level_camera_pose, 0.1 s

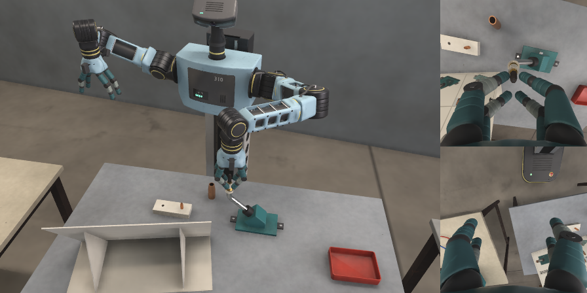R -427 645 1102, 0 100 0, 94 0 -35, 112, tips 19 -66 131, 19 66 131, -19 66 131, -19 -66 131. L 39 767 766, 0 100 0, 100 0 1, 14, tips 19 16 130, 19 -14 131, -19 -10 130, -19 10 130. Base. Camera 972, 1 63 77, 100 -1 0
R393661526500600500594500465112t500500500i500500500m500500500r500500500 L510692442500600500600500501014t500500500i500500500m500500500r500500500 B500500500

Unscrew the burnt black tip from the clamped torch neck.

L510692442500600500600500501018t500502501i500496499m500494501r500506501
